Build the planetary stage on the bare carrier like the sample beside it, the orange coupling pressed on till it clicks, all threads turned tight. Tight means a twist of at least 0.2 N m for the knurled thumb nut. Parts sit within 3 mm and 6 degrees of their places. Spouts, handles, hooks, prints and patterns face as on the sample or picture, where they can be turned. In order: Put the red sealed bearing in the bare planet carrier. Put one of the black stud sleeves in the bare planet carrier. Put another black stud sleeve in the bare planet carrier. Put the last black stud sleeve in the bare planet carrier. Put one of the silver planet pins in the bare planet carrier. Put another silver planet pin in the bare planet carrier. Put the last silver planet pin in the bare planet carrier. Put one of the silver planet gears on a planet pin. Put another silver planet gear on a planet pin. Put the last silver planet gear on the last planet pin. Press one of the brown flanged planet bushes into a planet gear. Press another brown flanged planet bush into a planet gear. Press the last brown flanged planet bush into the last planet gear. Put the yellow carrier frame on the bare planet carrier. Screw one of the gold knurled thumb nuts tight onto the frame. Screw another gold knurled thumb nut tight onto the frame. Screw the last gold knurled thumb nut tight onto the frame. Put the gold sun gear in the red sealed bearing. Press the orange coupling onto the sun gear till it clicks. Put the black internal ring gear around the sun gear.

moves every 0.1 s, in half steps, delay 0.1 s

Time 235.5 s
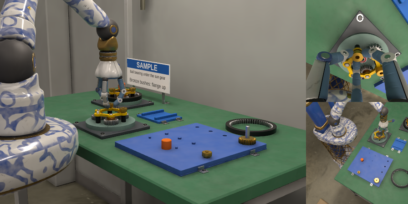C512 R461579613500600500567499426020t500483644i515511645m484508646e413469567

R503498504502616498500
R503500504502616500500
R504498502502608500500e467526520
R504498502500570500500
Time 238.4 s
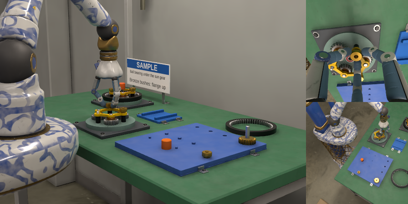C512 R461578613501600500600499503026t500477646i517510646m483511646e420466564

R498500500500538500500i496498500
R500500498500568500500i499500500m501500500
R500500498502596500500t500507497i491495495m509495496
R500500500502610500500t500515494i482490489m518490490
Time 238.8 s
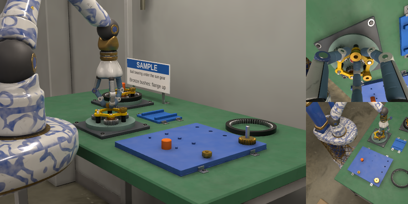C512 R462578613501600500594499466025t500477646i515509647m482510646e417467565

R500500500500612500500t500519491i477487484m523486485
R500498500500614500500t500517492m521486486e463518520
R500498500502614500500i478489486
R500498502502614500500
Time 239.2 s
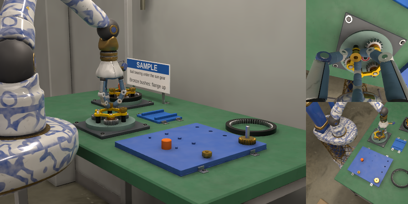C512 R461579613501600500540499408019t500480645i514507645m485511645e411470569

R500498502502612500500m520485486
R500498502500612500500
R501498504500614500500e465530520
R501498504500614500500
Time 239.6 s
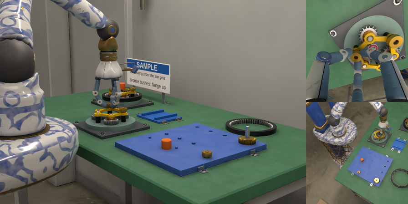C512 R461579612501600500452500412019t500481645i514508646m485511645e402475573

R503498504502606498500e465532520
R503498504502568498500t500514493i477488485m520483486
hold
R503498504500504500500
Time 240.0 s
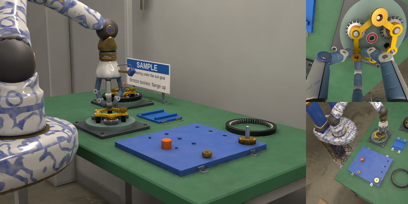C512 R461579613501600500416501446019t500481645i514508646m486512645e398480576

hold
Ri477489485m520482485
R500500500500500500500
hold
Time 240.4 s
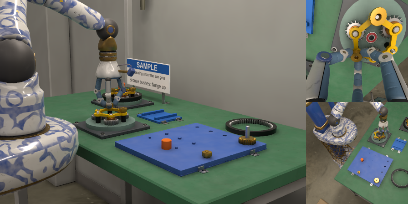C512 R461579612501600500415501447019t500481645i514508646m485511645e397480576

hold
R502500502
R500500500500500500500
hold
hold
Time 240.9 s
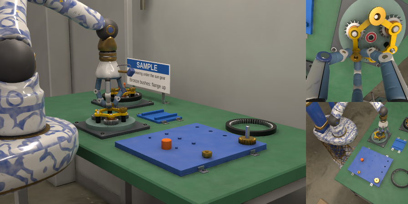C512 R461579612501600500414501448019t500480645i513508645m485510645e397480576

hold
R500500500500500500500
hold
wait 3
R503498504500492500500t500509496i487494493m512490493
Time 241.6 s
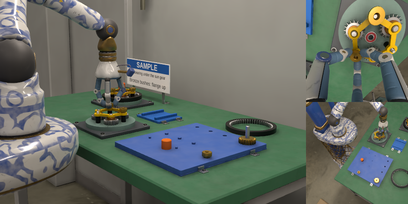C512 R461579612501600500414501449019t500480645i513508645m485510645e397480576

R505498507500482500500t500501500i499499500m501499500
R503498506500472500500t500499500i501500500m499500500
R501498506500458500500t500498500i500499499m499500499
R501500504500432500500t500498500i500498499m499500499
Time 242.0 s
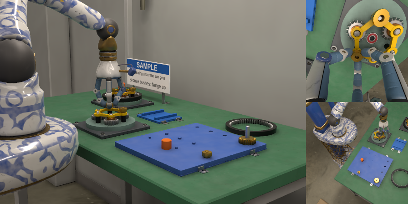C512 R461578613501600500420501440023t500480645i516511647m484512646e398479575

R502500502500406498500m499500500
R500500502500394500500t500501500
R500500500500398500500i498496498e524480487
R500500500500434500500i497496498
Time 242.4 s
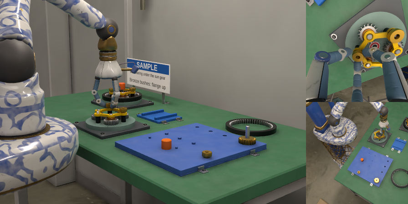C512 R461578613501600500467500406026t500479645i517512647m482511646e403475573

Ri497496498
R500500500500496500500i496496498m502500499
hold
Ri496496498
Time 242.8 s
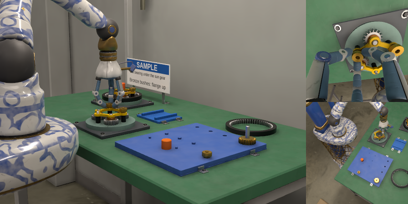C512 R461579613501600500495500400026t500480646i517510646m481511646e405473572

Rt500500501i500499500m498500501
Rt500502501i501500500
hold
Rt500504500i501500500
Rt500504500
Rt500504500
Rt500503498i495497498m506497498
Rt500508495i488492494m513493494
R500498498500502500500t500512494i484490492m516491492
R500498500500514500500t500514493i482490490m517490490
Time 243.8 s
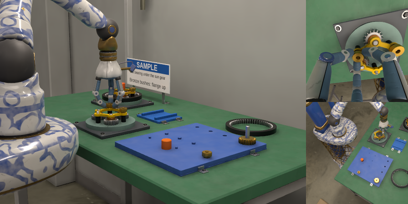C512 R461579614501600500495500400021t500484646i517510646m483510646e405474572

R500498500500526500500t500514493i482490490m518490490
R500498500500530500500
R500498500500530500500m517489490
R500498500500528500500i481491489
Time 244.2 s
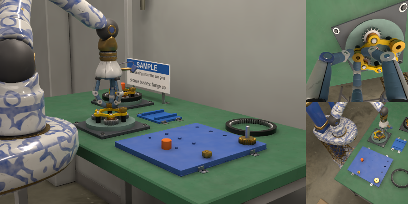C512 R461579614501600500481500402020t500484646i517509646m483510645e404474572

R500498500500526500500t500514493i480491489m517488490
R500498500500522500500t500515492
R500498500500520500500i479490488m518487489
R500498500502520500500
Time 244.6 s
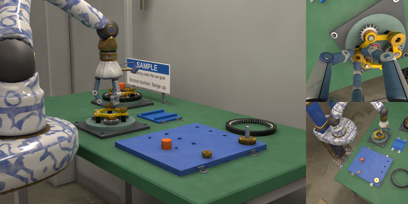C512 R461579614501600500463500407020t500485645i517509646m483510645e402476573

R500498500502520500500t500516492i478489487m519486488
R498498500500518500500t500517491i477489486m520485487
R498498500500518500500i476488485m521485486
R500498500500520500500t500519489i475488484m522485485
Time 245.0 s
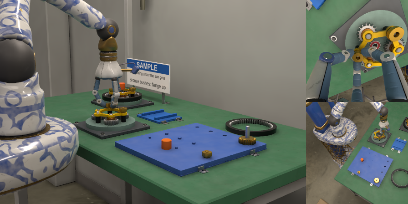C512 R461579614501600500450501413020t500485645i517509646m483510645e401476574

R500498500500520500500t500520489i473487483m523484484
R500498500500518500500
R498498500500518500500
R498498500500520500500
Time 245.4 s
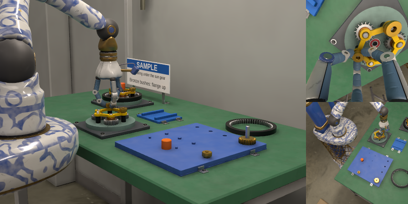C512 R461579613501600500438501422019t500485645i516509645m483509645e400478574

R498498502500520500500
R498498502500520500500
R498498502500518500500
hold
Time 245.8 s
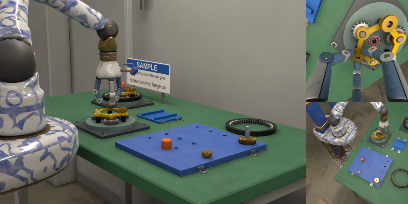C512 R461579613502600500427501432019t500485645i517509645m483509645e399479575

R498498502502504500500
hold
hold
R500500500
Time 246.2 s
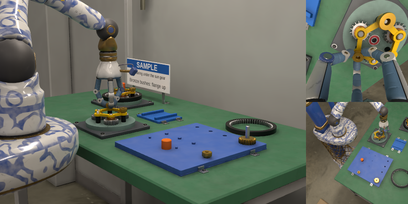C512 R461579613502600501425502434019t500485645i516509645m483509645e399479575

hold
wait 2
R500500500
hold
hold
